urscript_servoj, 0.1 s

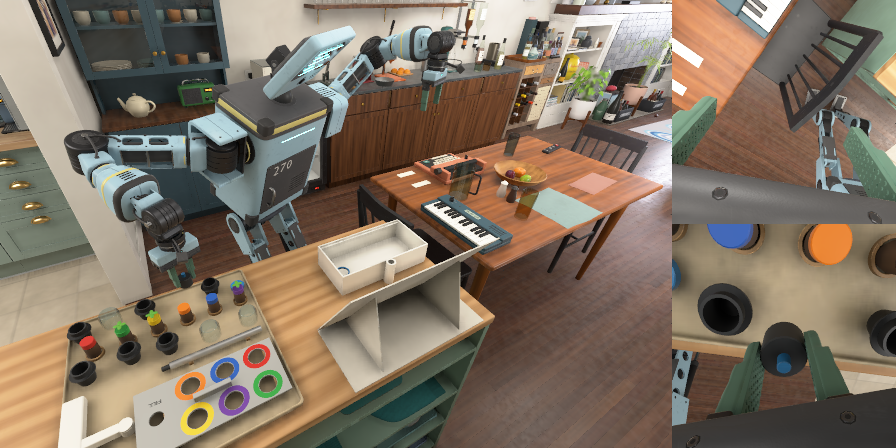R joints 92 127 -88 134 89 -74 9, 171 -531 84, 0 0 -100, -5 -100 0, 35. L joints 3 129 31 87 127 -100 16, 424 440 389, 0 0 -100, 0 -100 0, 110. Torso joints 464. Base. Camera 899 -831 756, -47 66 -58, 81 59 1
servoj([1.5993, 2.2191, -1.5344, 2.3312, 1.5558, -1.2908, 0.1653]) # right
rq_move(175) # right
servoj([0.0461, 2.2497, 0.5362, 1.5139, 2.2196, -1.7420, 0.2850]) # left
rq_move(0) # left
set_torso([0.464])
set_base([0.000, 0.000, 0.0000])

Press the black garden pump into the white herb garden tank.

servoj([1.6081, 2.1063, -1.4241, 2.3688, 1.5923, -1.3843, 0.2319]) # right
rq_move(254) # right
servoj([0.0445, 2.2509, 0.5368, 1.5124, 2.2203, -1.7416, 0.2846]) # left
set_base([0.000, 0.000, -0.0001])
